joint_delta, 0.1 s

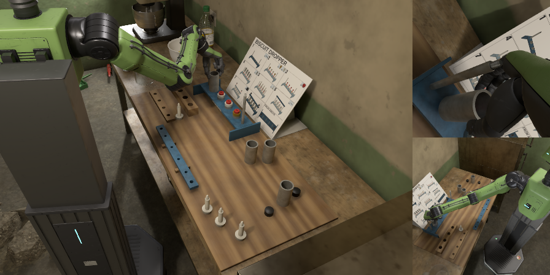R joints 26 37 72 -90 36, 496 -543 153, -32 -9 -94, 54 -84 -10, 43, tips 15 19 124, 24 77 126, 6 76 126, -10 41 66. Torso joints 887. Base. Camera -852 -383 969, 74 -7 -66, -9 -100 0

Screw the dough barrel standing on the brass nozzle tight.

R537498450439741482t502513497i499492499m499492497r500500498
